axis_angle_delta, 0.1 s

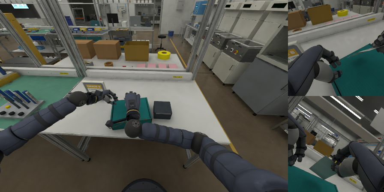R 549 61 193, 79 7 -61, 61 3 79, 0, tips 15 40 124, 23 52 125, 5 50 125, -10 41 58, -21 40 53. L 583 168 133, 9 -50 -86, -98 10 -16, 12, tips 15 -33 125, 24 -60 125, 6 -60 125, -10 -41 66, -21 -39 60. Base. Camera 133 -3 593, 73 -3 -68, -5 -100 0

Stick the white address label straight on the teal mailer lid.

right position: 0.2 0.7 0.0; rotation: 0.22 -0.79 0.57 0.6; thumb: 0.1 1.0 -0.4; index: -0.1 -0.5 -0.2; middle: 0.0 -0.6 -0.3; ring: 0.0 0.1 -0.1; little: 0.0 0.1 -0.1
left position: 0.0 -0.1 0.0; gripper: 1.2; thumb: 0.0 0.0 -0.1; index: 0.0 0.0 0.0; middle: 0.0 0.0 0.0; ring: 0.0 0.0 0.0; little: 0.0 0.0 0.0
base: 0.0 0.0 0.0
